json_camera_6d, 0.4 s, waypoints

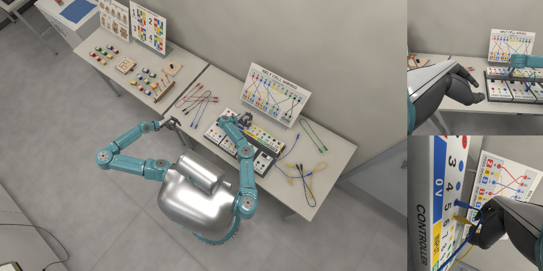R 328 -89 1593, 86 44 28, 34 -88 32, 8, tips 17 31 106, 18 64 108, 6 43 74. L -161 -54 1502, 75 45 47, -32 89 -33, 9, tips 15 -29 125, 15 -64 126, 6 -44 75. Base. Camera 2387, -13 -39 -91
{"right": {"position": [0.328, -0.089, 1.593], "rotation": [-0.384, 0.180, 0.906, 0.345, -0.882, 0.322], "gripper": 0.008, "thumb": [0.017, 0.031, 0.106], "index": [0.018, 0.064, 0.108], "middle": [0.006, 0.043, 0.074]}, "left": {"position": [-0.161, -0.054, 1.502], "rotation": [0.571, -0.100, -0.815, -0.322, 0.885, -0.335], "gripper": 0.009, "thumb": [0.015, -0.029, 0.125], "index": [0.015, -0.064, 0.126], "middle": [0.006, -0.044, 0.075]}, "base": [0.000, 0.000, 0.000]}

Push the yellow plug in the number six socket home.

{"right": {"position": [0.332, -0.084, 1.601], "rotation": [-0.384, 0.180, 0.906, 0.344, -0.882, 0.321], "gripper": 0.008, "thumb": [0.017, 0.030, 0.106], "index": [0.017, 0.064, 0.107], "middle": [0.006, 0.044, 0.073]}, "left": {"position": [-0.161, -0.054, 1.502], "rotation": [0.571, -0.100, -0.815, -0.322, 0.885, -0.335], "gripper": 0.009, "thumb": [0.015, -0.030, 0.125], "index": [0.015, -0.064, 0.126], "middle": [0.006, -0.044, 0.075]}, "base": [0.000, 0.000, 0.000]}
